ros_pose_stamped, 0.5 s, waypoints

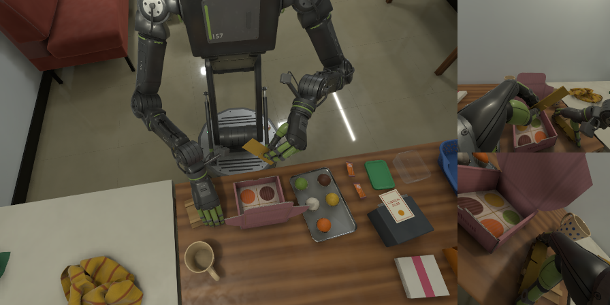R 546 -106 9, 3 1 -100, 95 30 3, 96, tips 15 -26 116, 21 115 119, 4 113 122, -13 113 118, -28 107 100. L 471 76 213, 31 -71 -63, -94 -15 -30, 0, tips 16 -42 124, 25 -53 125, 8 -53 125, -10 -43 56, -22 -42 51. Base. Camera 795 -14 876, -45 -3 -89, 5 100 -6
right_pose: {position: {x: 0.5461, y: -0.1062, z: 0.0091}, orientation: {x: 0.590, y: 0.807, z: 0.010, w: 0.009}}
right_gripper: {position: 0.0960}
right_thumb: {thumb_x: 0.0154, thumb_y: -0.0255, thumb_z: 0.1160}
right_index: {index_x: 0.0208, index_y: 0.1155, index_z: 0.1193}
right_middle: {middle_x: 0.0036, middle_y: 0.1126, middle_z: 0.1221}
right_ring: {ring_x: -0.0130, ring_y: 0.1134, ring_z: 0.1184}
right_little: {little_x: -0.0283, little_y: 0.1071, little_z: 0.1002}
left_pose: {position: {x: 0.4712, y: 0.0763, z: 0.2132}, orientation: {x: 0.642, y: -0.633, z: 0.402, w: 0.160}}
left_gripper: {position: 0.0000}
left_thumb: {thumb_x: 0.0157, thumb_y: -0.0421, thumb_z: 0.1237}
left_index: {index_x: 0.0254, index_y: -0.0531, index_z: 0.1247}
left_middle: {middle_x: 0.0080, middle_y: -0.0533, middle_z: 0.1248}
left_ring: {ring_x: -0.0098, ring_y: -0.0431, ring_z: 0.0558}
left_little: {little_x: -0.0219, little_y: -0.0422, little_z: 0.0506}
base: {forward: 0.0000, left: 0.0000, turn_left: 0.000}

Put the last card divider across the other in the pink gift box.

right_pose: {position: {x: 0.5460, y: -0.1068, z: 0.0156}, orientation: {x: 0.590, y: 0.807, z: 0.008, w: 0.008}}
right_thumb: {thumb_x: 0.0149, thumb_y: -0.0198, thumb_z: 0.1174}
right_index: {index_x: 0.0208, index_y: 0.1077, index_z: 0.1222}
right_middle: {middle_x: 0.0036, middle_y: 0.1119, middle_z: 0.1206}
right_ring: {ring_x: -0.0123, ring_y: 0.1145, ring_z: 0.1176}
right_little: {little_x: -0.0284, little_y: 0.1048, little_z: 0.1016}
left_pose: {position: {x: 0.4713, y: 0.0763, z: 0.2131}, orientation: {x: 0.642, y: -0.633, z: 0.401, w: 0.160}}
left_thumb: {thumb_x: 0.0180, thumb_y: -0.0656, thumb_z: 0.1125}
left_index: {index_x: 0.0215, index_y: -0.0435, index_z: 0.1209}
left_middle: {middle_x: 0.0051, middle_y: -0.0402, middle_z: 0.1174}
left_ring: {ring_x: -0.0100, ring_y: -0.0434, ring_z: 0.0558}
left_little: {little_x: -0.0215, little_y: -0.0422, little_z: 0.0505}
